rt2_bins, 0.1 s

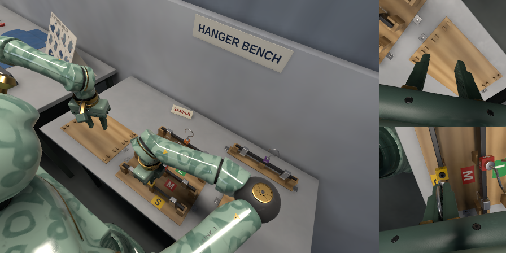R 355 -76 141, 0 -1 -100, 100 0 0, 3. L 374 201 210, 0 0 -100, -50 87 0, 40. Base. Camera 168 -259 751, 60 26 -76, 53 -83 14

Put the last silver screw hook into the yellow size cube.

0 128 128 128 128 128 128 255 128 128 128 128 128 128 162 128 128 128
